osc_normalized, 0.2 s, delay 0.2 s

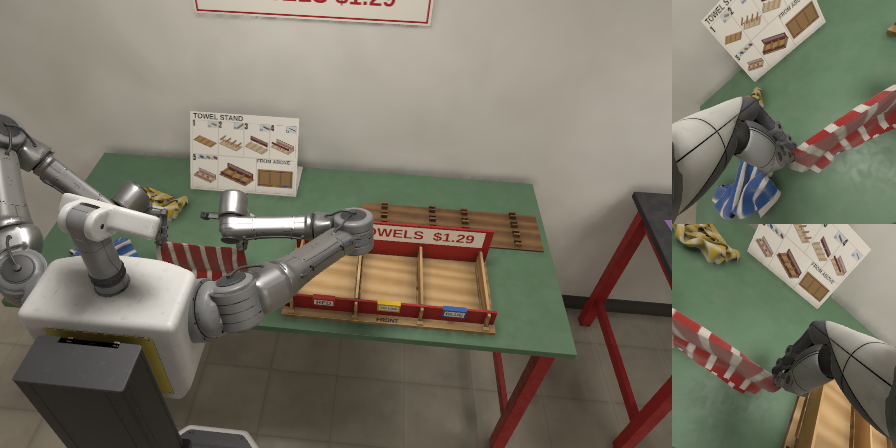R 527 -109 170, -23 0 -97, 97 0 -23, 0, tips 17 41 134, 26 52 135, 6 52 134, -11 47 60. L 525 147 170, -23 1 -97, -97 0 23, 0, tips 17 -40 134, 26 -53 135, 6 -51 135, -11 -47 60. Base. Camera -565 -500 1363, 71 6 -70, 10 -99 1

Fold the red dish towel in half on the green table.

[0.088, 0.006, -0.102, 0.007, -0.015, 0.000, 1.00, 0.000, 0.000, 0.000, 0.000, 0.000, 0.000, 0.000, 0.000, 0.000, 0.000, 0.000, 0.000, 0.091, -0.002, -0.102, -0.007, -0.016, -0.001, 1.00, 0.000, 0.000, 0.006, 0.000, 0.000, 0.000, 0.000, 0.000, 0.000, 0.000, 0.000, 0.000, 0.000, 0.000, 0.000]
